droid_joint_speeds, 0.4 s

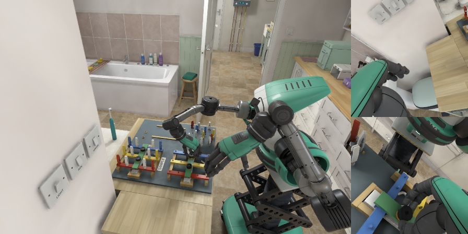R joints 113 13 -87 62 128 -113 -112, 510 -29 75, 0 1 -100, -99 17 0, 25, tips 15 26 125, 24 67 125, 6 66 125, -10 40 66, -22 39 60. L joints 147 65 -75 91 -88 108 -154, 472 347 365, 0 0 -100, -100 0 0, 96, tips 15 12 123, 21 -106 124, 4 -106 125, -13 -107 122, -28 -104 102. Torso joints 133. Base. Camera 671 795 831, -8 -84 -53, -100 9 1

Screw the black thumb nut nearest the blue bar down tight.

[0.00, -0.02, 0.00, -0.01, -0.01, -0.03, -0.03, 0.79, 0.000, 0.005, -0.001, -0.002, -0.006, 0.000, 0.000, -0.006, 0.001, 0.000, 0.000, 0.000, 0.000, 0.000, 0.000, 0.00, 0.00, 0.00, 0.00, 0.00, 0.00, -0.01, 0.00, 0.000, 0.000, 0.000, 0.000, 0.000, 0.000, 0.000, 0.000, 0.000, 0.000, 0.000, 0.000, 0.000, 0.000, 0.000, 0.000, 0.000, 0.000, 0.000]
